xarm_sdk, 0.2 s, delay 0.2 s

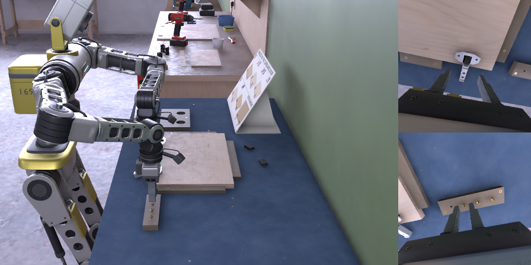R 345 -349 905, 0 0 -100, -2 -100 0, 22. L 321 -136 927, 0 1 -100, -3 -100 -1, 62. Base. Camera 419 -1593 1647, 5 92 -40, 100 -5 1
right.set_servo_cartesian([345.4, -349.5, 905.1, 179.8, 0.0, -1.3])
right.set_gripper_position(171)
left.set_servo_cartesian([321.1, -135.6, 927.2, -179.7, 0.1, -1.9])
left.set_gripper_position(482)
base.move(0.0, 0.0, 0.0)

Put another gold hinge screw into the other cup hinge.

right.set_servo_cartesian([345.4, -349.6, 899.0, 179.8, 0.1, -1.3])
left.set_servo_cartesian([318.7, -135.1, 923.5, -180.2, -3.4, -1.8])
left.set_gripper_position(405)
